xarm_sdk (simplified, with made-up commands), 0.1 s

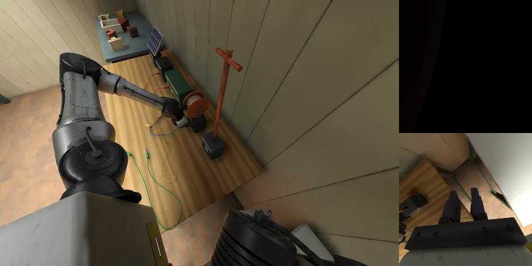R 292 -30 336, 43 -21 -88, -44 -90 0, 23. L 331 508 59, 39 1 -92, 1 -100 0, 13. Base. Head 63 57. Camera 189 62 679, 24 48 -84, 89 -45 0
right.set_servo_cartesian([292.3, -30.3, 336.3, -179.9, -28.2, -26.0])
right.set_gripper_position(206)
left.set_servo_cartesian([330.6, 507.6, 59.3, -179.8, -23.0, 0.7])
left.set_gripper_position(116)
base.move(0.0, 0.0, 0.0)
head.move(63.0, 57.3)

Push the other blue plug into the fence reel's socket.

right.set_servo_cartesian([295.9, -29.9, 337.3, -179.8, -28.4, -26.0])
left.set_servo_cartesian([333.2, 507.4, 60.2, -179.9, -23.5, 0.3])
left.set_gripper_position(0)
base.move(0.1, 0.0, -0.1)
